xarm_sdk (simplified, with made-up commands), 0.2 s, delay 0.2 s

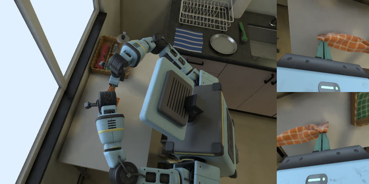R 543 -156 217, 13 0 -99, -1 -100 0, 2. L 543 46 216, 13 0 -99, -1 -100 0, 2. Base. Camera 368 420 1183, 3 -50 -87, -98 -19 7
right.set_servo_cartesian([543.2, -155.5, 216.9, 179.8, -7.3, -0.4])
right.set_gripper_position(15)
left.set_servo_cartesian([542.8, 45.7, 216.1, 179.9, -7.2, -0.5])
left.set_gripper_position(15)
base.move(0.0, 0.0, 0.0)

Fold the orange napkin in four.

right.set_servo_cartesian([591.2, -155.0, 178.9, 180.0, -9.0, -0.4])
right.set_gripper_position(0)
left.set_servo_cartesian([591.1, 45.3, 177.7, 179.8, -9.0, -0.4])
left.set_gripper_position(2)
base.move(0.0, -0.1, 0.0)
